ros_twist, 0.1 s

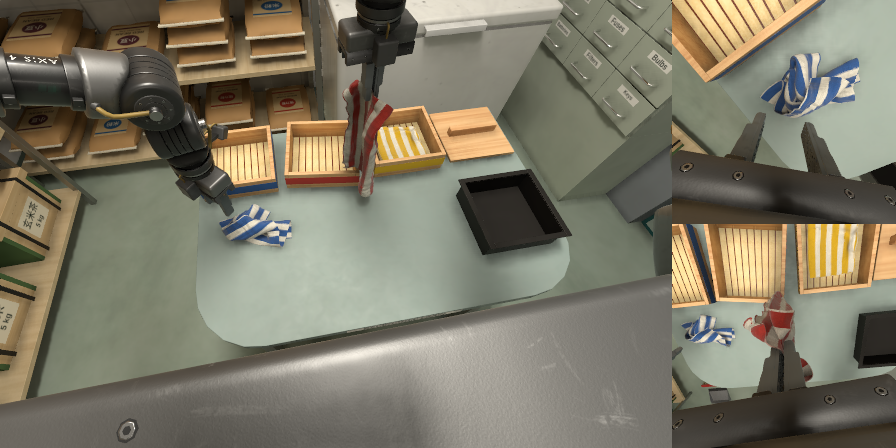R 578 -161 313, 0 0 -100, 12 -99 0, 3. L 521 170 121, 0 0 -100, -71 -70 0, 45. Camera 115 -12 682, 48 -9 -87, -18 -98 0

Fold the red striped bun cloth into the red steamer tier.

right_twist: {linear: {x: 0.066, y: 0.010, z: 0.010}, angular: {x: 0.00, y: -0.07, z: -0.17}}
right_gripper: {position: 0.001}
left_twist: {linear: {x: 0.000, y: 0.000, z: 0.000}, angular: {x: 0.00, y: 0.00, z: 0.00}}
left_gripper: {position: 0.045}
